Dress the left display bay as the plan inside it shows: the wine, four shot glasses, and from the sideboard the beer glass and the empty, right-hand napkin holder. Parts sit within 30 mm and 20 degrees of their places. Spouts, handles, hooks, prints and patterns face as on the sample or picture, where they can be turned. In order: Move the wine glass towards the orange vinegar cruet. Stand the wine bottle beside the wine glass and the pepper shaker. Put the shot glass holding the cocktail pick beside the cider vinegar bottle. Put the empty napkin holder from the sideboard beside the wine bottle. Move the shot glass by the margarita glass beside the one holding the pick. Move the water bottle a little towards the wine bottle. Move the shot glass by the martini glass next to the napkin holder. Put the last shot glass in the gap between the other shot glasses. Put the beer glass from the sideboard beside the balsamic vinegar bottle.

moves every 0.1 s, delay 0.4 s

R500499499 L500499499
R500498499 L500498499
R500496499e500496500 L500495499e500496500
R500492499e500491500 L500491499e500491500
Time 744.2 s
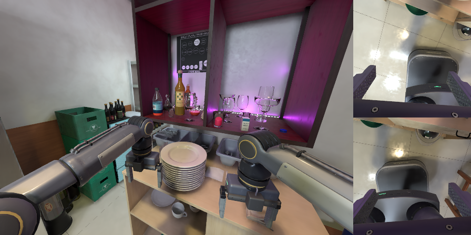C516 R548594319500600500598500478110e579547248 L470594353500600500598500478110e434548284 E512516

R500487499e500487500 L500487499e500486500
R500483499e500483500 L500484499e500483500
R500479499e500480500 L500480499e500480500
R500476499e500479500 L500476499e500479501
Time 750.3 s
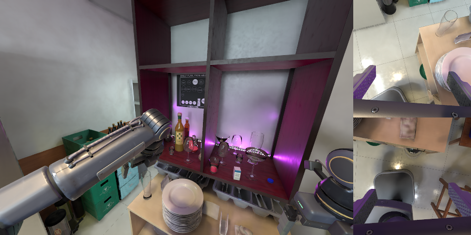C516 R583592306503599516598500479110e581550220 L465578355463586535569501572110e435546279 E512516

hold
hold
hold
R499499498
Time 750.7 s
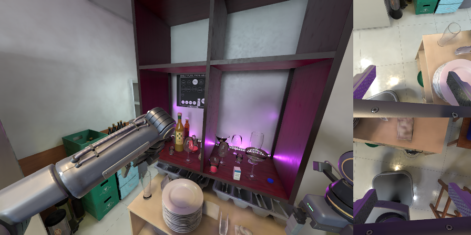C516 R585592305504598517598500479110e581550219 L464576354459584535563499577110e436546279 E512516

L499499498
hold
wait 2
B500501498
B501503493
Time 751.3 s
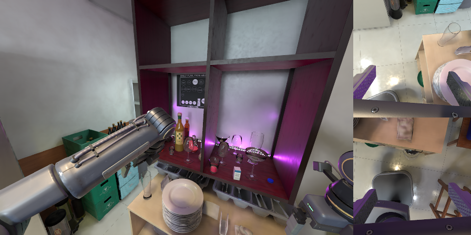C516 R585592305504598517598500479110e581550219 L464576354459584535563499577110e436546279 E512516

B501506486
B502509478
B502513470
B503516464
B504518456
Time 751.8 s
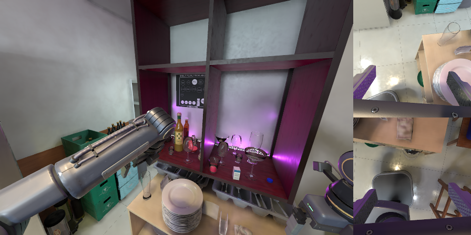C516 R585592305504598517598500479110e581550219 L464576354459584535563499577110e436546279 E512516

B505521449
B506523445
R499499499 B506526439
B507528433
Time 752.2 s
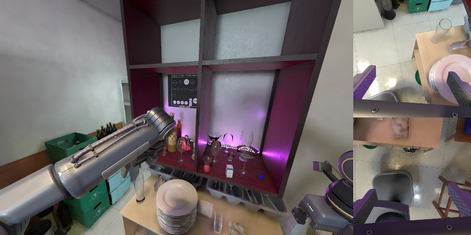C516 R585592305504598517598500479110e579550218 L464576354459584535563499577110e436546281 E512516

B508531427
B508531425
B508533421
B508533421
